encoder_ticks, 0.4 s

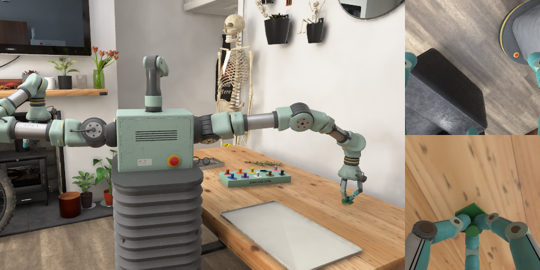R joints 54 115 -122 49 -48 70 18, -83 -816 69, 0 -1 -100, 59 81 -1, 8, tips 0 -12 146, 10 6 146, -12 6 146. L joints 157 89 -123 121 -144 165 -128, 276 457 288, 0 0 -100, 0 -100 0, 142, tips 0 82 147, 71 -41 147, -71 -41 147. Torso joints 306. Base. Camera -1198 114 609, 95 -24 -21, -24 -97 2
2668,3352,661,2602,1504,2845,2253,8,0,-12,146,10,6,146,-12,6,146,3835,3060,650,3430,405,3920,597,142,0,82,147,71,-41,147,-71,-41,147,306,0,0,2048

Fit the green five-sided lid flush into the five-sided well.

2448,3409,941,2830,1439,2778,2464,27,0,15,128,-22,-13,117,23,-13,116,3834,3061,651,3431,406,3918,599,142,0,82,147,71,-41,147,-71,-41,147,307,0,0,2048
